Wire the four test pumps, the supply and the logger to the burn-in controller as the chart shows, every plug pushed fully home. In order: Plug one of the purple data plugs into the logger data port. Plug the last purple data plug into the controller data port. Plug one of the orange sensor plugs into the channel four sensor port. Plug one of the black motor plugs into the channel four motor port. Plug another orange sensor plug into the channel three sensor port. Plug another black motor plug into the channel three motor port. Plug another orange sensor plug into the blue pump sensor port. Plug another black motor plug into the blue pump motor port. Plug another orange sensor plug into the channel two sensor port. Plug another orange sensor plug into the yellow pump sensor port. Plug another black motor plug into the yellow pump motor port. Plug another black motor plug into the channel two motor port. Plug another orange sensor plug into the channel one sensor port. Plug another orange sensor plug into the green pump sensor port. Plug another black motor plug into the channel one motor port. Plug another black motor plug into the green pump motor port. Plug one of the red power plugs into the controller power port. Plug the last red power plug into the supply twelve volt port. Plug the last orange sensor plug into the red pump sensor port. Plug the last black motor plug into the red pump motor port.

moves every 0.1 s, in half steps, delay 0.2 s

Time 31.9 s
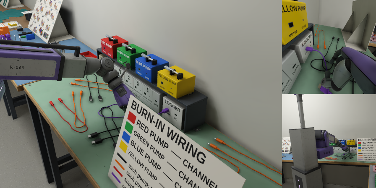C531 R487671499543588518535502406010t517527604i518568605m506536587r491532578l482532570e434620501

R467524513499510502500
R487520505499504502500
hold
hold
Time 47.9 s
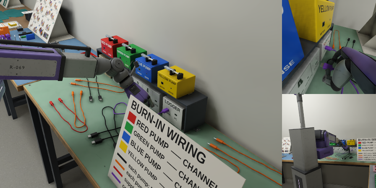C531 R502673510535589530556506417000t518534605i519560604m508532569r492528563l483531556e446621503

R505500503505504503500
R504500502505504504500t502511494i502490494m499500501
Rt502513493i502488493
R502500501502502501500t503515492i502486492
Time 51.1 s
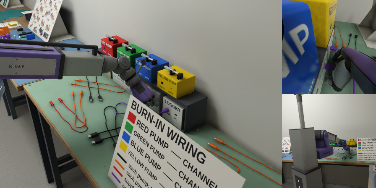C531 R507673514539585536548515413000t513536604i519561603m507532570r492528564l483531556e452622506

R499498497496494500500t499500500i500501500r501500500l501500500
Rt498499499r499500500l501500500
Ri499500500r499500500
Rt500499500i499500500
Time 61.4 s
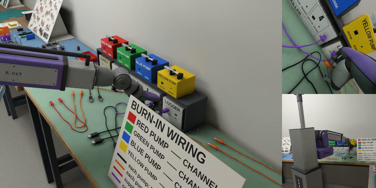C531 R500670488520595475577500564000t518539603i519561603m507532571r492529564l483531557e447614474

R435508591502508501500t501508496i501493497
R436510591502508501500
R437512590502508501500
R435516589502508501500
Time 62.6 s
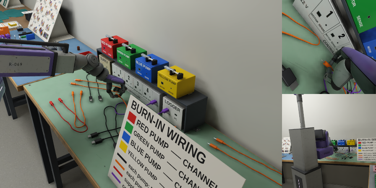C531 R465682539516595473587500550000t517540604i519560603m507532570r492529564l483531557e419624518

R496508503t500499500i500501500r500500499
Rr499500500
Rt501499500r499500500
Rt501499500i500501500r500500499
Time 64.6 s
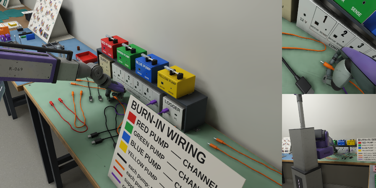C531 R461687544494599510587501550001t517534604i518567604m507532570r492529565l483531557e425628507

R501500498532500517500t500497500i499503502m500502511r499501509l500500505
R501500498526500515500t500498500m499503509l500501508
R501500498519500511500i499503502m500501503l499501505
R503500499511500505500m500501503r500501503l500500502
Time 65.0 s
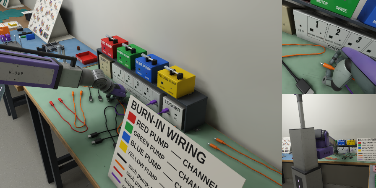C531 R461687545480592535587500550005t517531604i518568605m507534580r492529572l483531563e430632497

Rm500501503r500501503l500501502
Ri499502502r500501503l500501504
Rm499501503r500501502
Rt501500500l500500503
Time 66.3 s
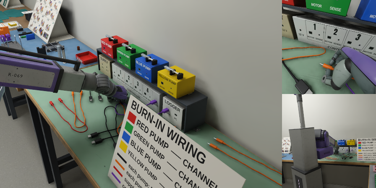C531 R461687545476588540586500552001t518533603i519563604m506536587r491531578l482532570e433634495

R501506498t499503501i500496500
Rt499503501
Rt499500500i500499500
Rt499504498i501496498m500499497r500499497l501500498
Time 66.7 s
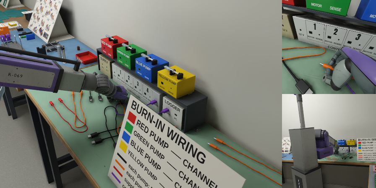C531 R461687545475588540586501552000t519535603i519559604m506536587r491531578l482532570e433634495

Rt499508497i501493496m500498496r500499496l501499496
Rt500509497i502492496m500498496r500499496l502499496
Rm500498496r500499496l502499496
Ri501492496m501498496r500499496l501500496
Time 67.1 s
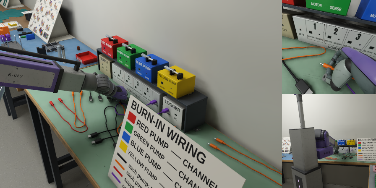C531 R461688545475588540586501552000t519536603i519558603m506535584r492531576l482532567e433634495

Rm501499496r500499496l501499496
Rt499508496m500499496r500499496l501499496
Rm500499496r500499496l501500496
Rm500499496r500499496
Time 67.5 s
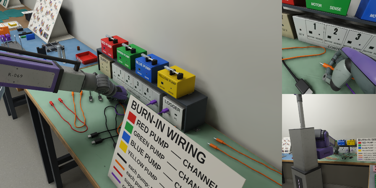C531 R461687545475588540586501552000t519537603i519558603m507533579r492529572l484530562e433634495

R503500499m500499496r500499496l500500498
R503480499m500499496r500500496l500500498
R504456495501504498500
R512444484501518498500t500507496m500500497r500500497
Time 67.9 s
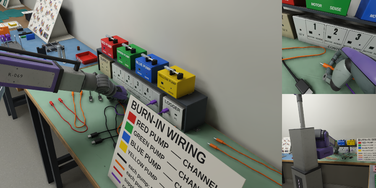C531 R461687545475588540586501552000t519537603i519558603m507532574r492528567l484530558e433634495

R520448472500532500500t500504498i501495498r500500497
R525464466497540501500m500501499
R527476466498542499500i501494497m500501499r500501498
R530484465498544499500t500505497i501493496
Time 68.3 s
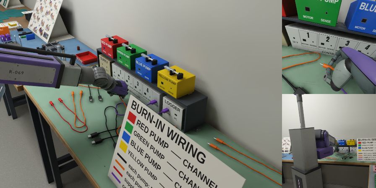C531 R464678542481589542592501539000t518537604i519558604m507532571r492528565l484531556e430627494

R531486464498544499500t500506496i501492495
R532488460498544499500t501507496i502492495
R535488459499542497500t501508495i502491494
R535490459499542497500
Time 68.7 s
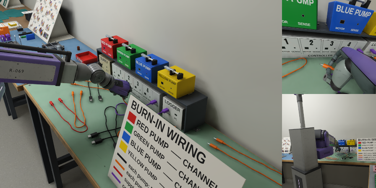C531 R471675535494589545599501511000t518537604i519558604m507533570r492529564l483531556e427623493

R535490459499544497500
R532492462497544496500
R528494465497544496500
R523498466495542496500
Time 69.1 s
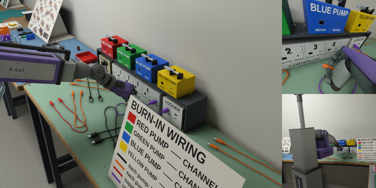C531 R478673528508589545598500482000t518537604i519557603m507533570r492529564l483531556e427621493

R518500467496542494500
R516500468496542494500
R510500469495542491500
R509502471495542491500
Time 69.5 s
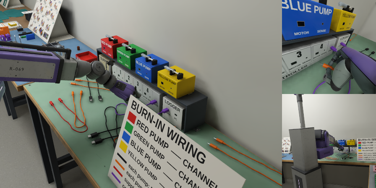C531 R483673521523589538589497455000t518537604i519557603m507533570r492529564l483531556e426621497

R510502474495544491500
R518502480495542491500
R523502489495538493500
R532502502494528495500t500507496i501493496
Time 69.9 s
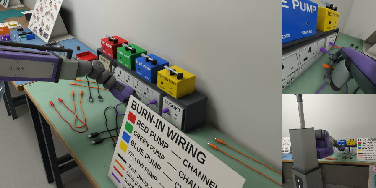C531 R486673516537589527572491431000t518537604i519557603m507533570r492529564l483531556e426624502

R534500512497518496500t500504498i501495498r499500498
R525500512t500503498i501496498m500500501r499500499
Rl500500502
R501498498498500499500m500500502r500501499
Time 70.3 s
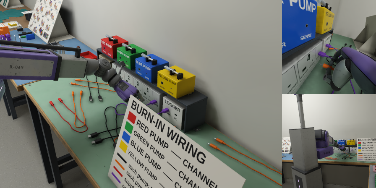C531 R492674516544588518559486420000t518537604i519558604m507533570r492529564l483531556e432626511

Rl501500503
hold
R504498502t501504497i501495497l501500501
R515498510503502499500m500500499
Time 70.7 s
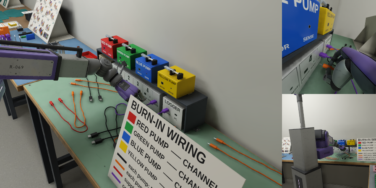C531 R493674517545588517558486420000t518537604i519558604m507532572r492529565l483530558e434627513

R520498514i501494497r499500498l500501500
R518498513
R512498508500502500500m500500499
R509498504
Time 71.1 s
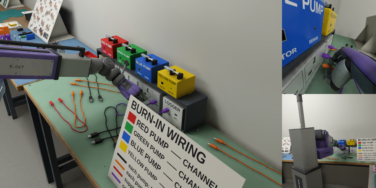C531 R496674519545587517558486419000t519537604i519558604m507532571r492529565l483531557e437627515

R507498503
hold
hold
Rt500506497i501493496l501500500
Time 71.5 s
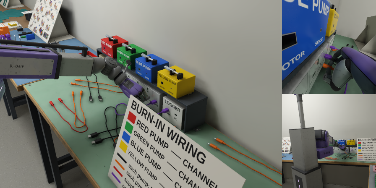C531 R498674520545587517557486419000t519537604i519558604m507533570r492529565l482531557e438627516

Rt500504498i500495497
Rt501506497i501493496l501500501
R503498499t501510495i502490494m500500501r500500499
R504498500501500498500t501511494i502489493
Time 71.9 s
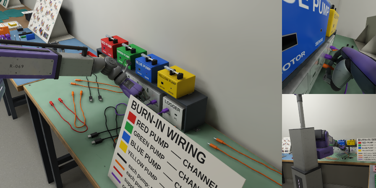C531 R498674520546587517557486419000t518537604i519558604m507532570r492529564l483531557e438627516

R505498503t502513492i503488492m500500499
R505500504t502515490i501487490m500500499
R506500505501498498500t504518488i501485489l501500500
R507500503503500499500t504520486i504484488
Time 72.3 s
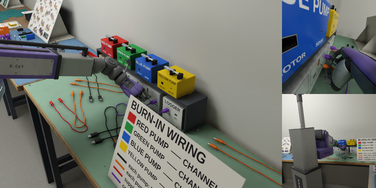C531 R498673520546587517557486419000t517537604i520556603m507532570r492529564l483531557e439627516

R508500502504502500500t504522484i504482486
R507500503504504500500t505524481i505480484
R509500504504504500500r500500498
R511500505506506501500
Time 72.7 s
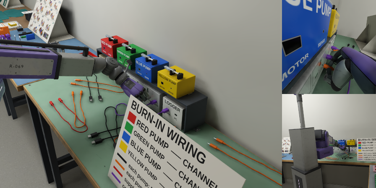C531 R499674521547586518556487418000t517537604i519556603m507532570r492529564l483531556e439627517

R511502505505506503500
R513502506505506503500
R513502506505506503500
R514504507505506503500
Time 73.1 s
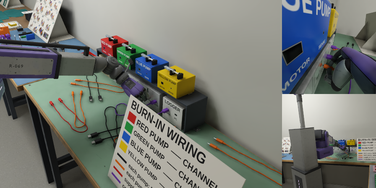C531 R499674522547586519553490416000t516538604i519556603m507532570r492529564l483531556e440627518

R514504507
R513504506501502503500
R513504506501502503500t505523482i505480483
hold
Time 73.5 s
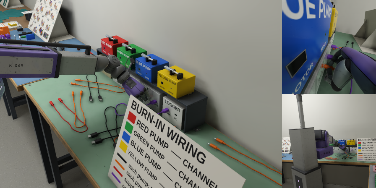C531 R500673522547586520551493414000t516538604i519556603m507532570r492529564l483531556e442626519

hold
hold
R504502500495492497500
R497500496491486496500t505518488i504484488r500500499
R495500496t501507496i501494496
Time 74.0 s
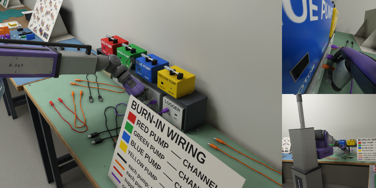C531 R500673522546586520550493414000t515538604i519557603m507532570r492529564l483531556e443626519

R497498496496496498500t499500500i500501500r499500500l499500500
Rt499499500r499500500l499500500
Rt499499500i500501501r500500499l501500500
Rt500499499i500501500r501500500l501500500
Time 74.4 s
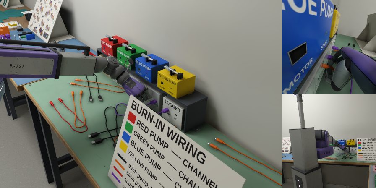C531 R500673522547586520556488418000t516537604i519557603m507532570r492529564l483531556e440627518

Rt499497500i499503501
R498500499t500493499i499507501m500501505r500500503l500500502
Rt501493499i498508501m500501509r499500507l500500508
Rt502497500i499504501m500501506r499501508l500500510
Rm499502508l500500505
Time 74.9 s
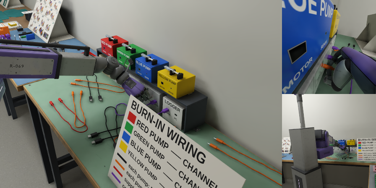C531 R500673522547586519556488418000t515533604i518562604m507533571r493529565l483531556e440627518

Rt501501500i500499500m499502507r499502505l500500505
Rt501501500m499502507r500501503l500500504
Rr500501503
Rm500501503r500500502l500501502
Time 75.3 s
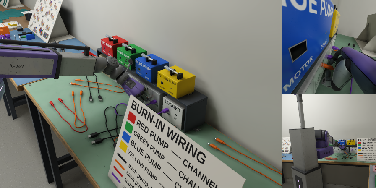C531 R500673522547586519556488418005t517530604i518566605m506535582r492530573l482531565e440627518

Rr500500502l500501502
R493488492500498500500t500499500i500501500
R480470482499494502500l500501502
R470462475498484504500t500498500
R468468474497472507500t500499500
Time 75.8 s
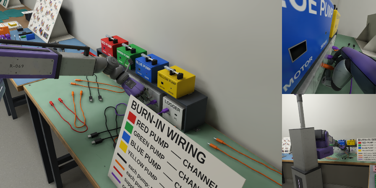C531 R500673522547586519556488418005t517530604i518566605m506536586r492531578l482531569e440627517

R475478477496464509500
R483486481494460508500
R489492486494460508500
R491496487494458508500
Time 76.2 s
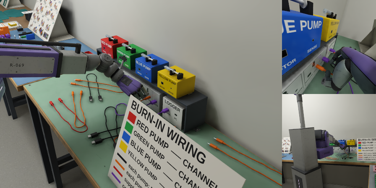C531 R494667518539589525569489429007t517529604i518567605m506536586r492531578l482532570e434620507

R493496488493458505500
R493498488493458505500
R492498489491458505500t500499500
R493500488491460505500
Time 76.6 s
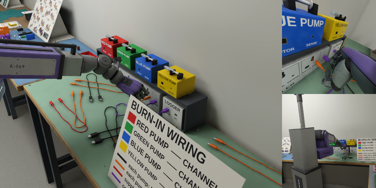C531 R492666515527592530587490451007t517529604i518567605m506536586r492531578l482532570e433617497

R492500489491460505500
R493502488491458505500
R493502488492458503500i500501500
R493502488492458503500
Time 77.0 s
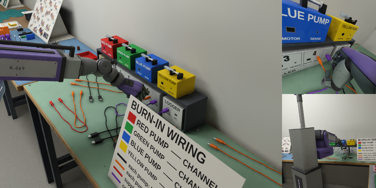C531 R490667514515594530597491478008t517528604i518567605m506536586r492531578l482532570e434616489

R490502489491458500500
R490502489491458500500
R489502486493458501500
R489502486493458501500
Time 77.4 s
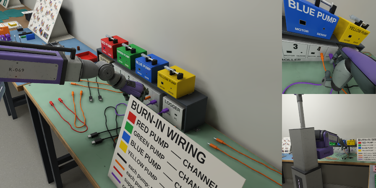C531 R488668512506596527599492507008t517528604i518567605m506536587r492531578l482532570e436615482

R487504485494456499500
R485504484494456499500
R484504483494456499500
R484504483495458497500
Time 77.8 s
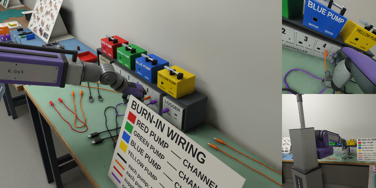C531 R486668509498597523593493535009t517528604i518568605m506536587r492531578l482532570e439615476

R482504482495458497500
R481506480496458498500
R481506480496458498500
R479506479496458498500
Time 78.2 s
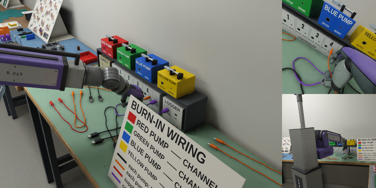C531 R482670506494598517579494561009t517528604i518568605m506536587r492531578l482532570e443615470

R477506478496456498500
R476506475496458498500
R476506475496458498500
R474508475496458498500
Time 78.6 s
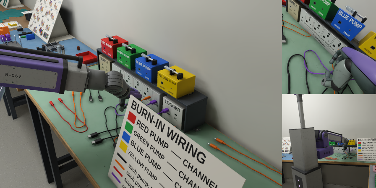C531 R478671502491599513558495581009t517528604i518568605m506536587r492531578l482532570e446616465

R473508474496458498500
R472508471496458498500
R471508468498458499500
R471508468498456499500
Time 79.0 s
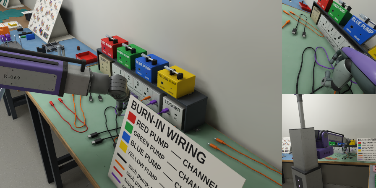C531 R472673496490599507529496596009t517528604i518568605m506536587r492531578l482532570e450617460

R470506470497458501500
R471504468497458501500
R471502468498458504500
R470500470497458505500
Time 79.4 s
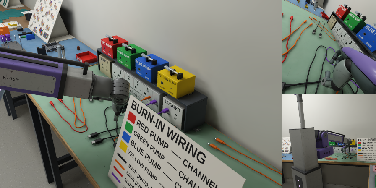C531 R467675491490599503503497600009t517528604i518568605m506536587r492531578l482532570e451618457

R469496472496458509500
R471492473495458511500
R474488475493460514500
R475486477490462515500
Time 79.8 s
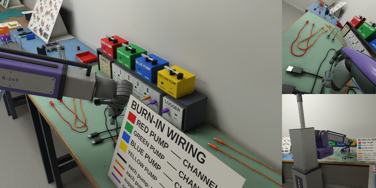C531 R460675484486599497471498596009t517528604i518568605m506536587r492531578l482532570e456619456

R476486480488462516500
R478490481487464518500
R483498485488470516500
R487510489491480514500
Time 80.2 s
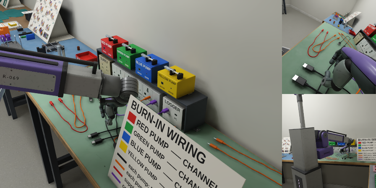C531 R456673480480597488450500586009t517528604i518568605m506536587r492531578l482532570e459618459

R492514494494488508500
hold
hold
hold
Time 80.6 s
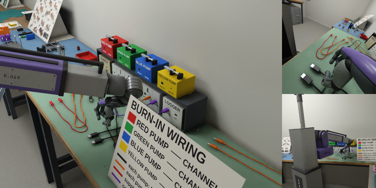C531 R453674477473594478436500577009t517528604i518568605m506536587r492531578l482532570e463621464

R485516490500498500500t500499500i500501500
R470534484501496498500t500498500
R464550478501494498500
R467554480
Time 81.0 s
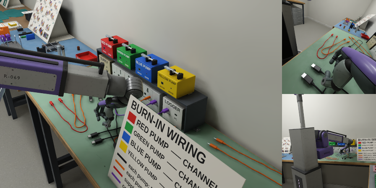C531 R452675477473594478436500577009t517528604i518568605m506536587r492531578l482532570e463622464

R481550489
R491538496
R498522499i499501500
hold
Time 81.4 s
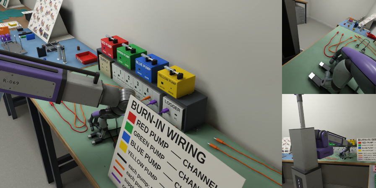C531 R446685474474594478434500575011t517526604i518568605m506536587r492531578l482532570e457630461

Rt500503501i500497501
Rt500505501
hold
Ri500496500
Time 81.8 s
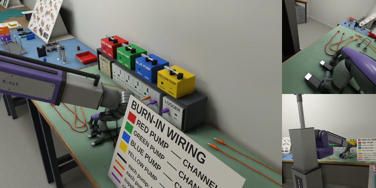C531 R446687474475594478434500575010t517527603i518568604m506536587r492531578l482532570e457632462

hold
Ri500496500
Rt499503500i500496500
Ri500496500
